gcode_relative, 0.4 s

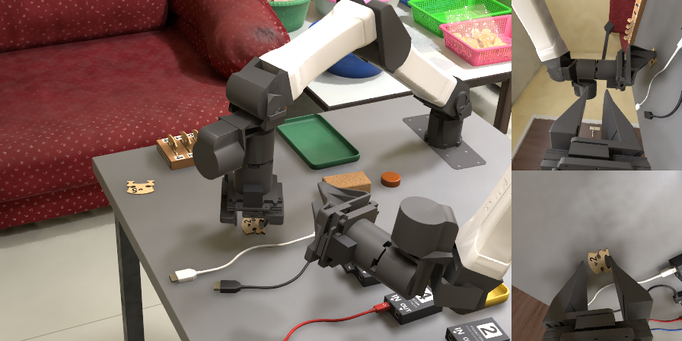R 496 -160 12, 2 0 -100, -94 35 -2, 42. L 448 -7 143, 42 -90 10, 22 0 -98, 28. Camera 890 871 797, -31 -79 -53, -94 35 2

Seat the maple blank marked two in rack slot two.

T1 G91 G1 X-11.5 Y1.4 Z14.4 A-0.1 B0.4 C-16.1 S42.3
